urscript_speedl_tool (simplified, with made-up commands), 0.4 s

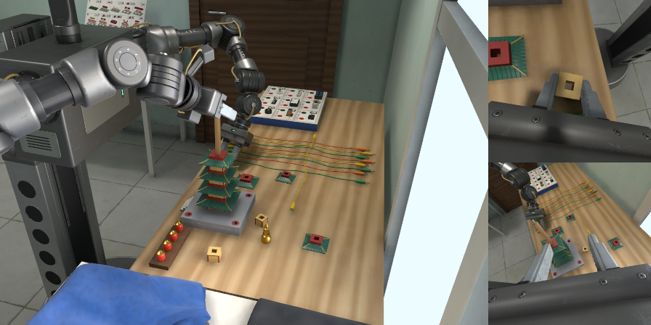R -52 374 849, 43 57 69, 85 0 -53, 57. L -59 738 1257, -38 78 -50, -80 0 61, 35. Base. Camera 762, 0 51 86, 100 -1 0

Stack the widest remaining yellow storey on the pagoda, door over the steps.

right: speedl(in_tool([0.000, 0.000, 0.000, 0.00, 0.00, 0.00]), a=5)
right: rq_move(123)
left: speedl(in_tool([0.033, -0.001, -0.040, 0.00, 0.00, 0.00]), a=5)
left: rq_move(197)
set_base([0.000, 0.000, 0.000])
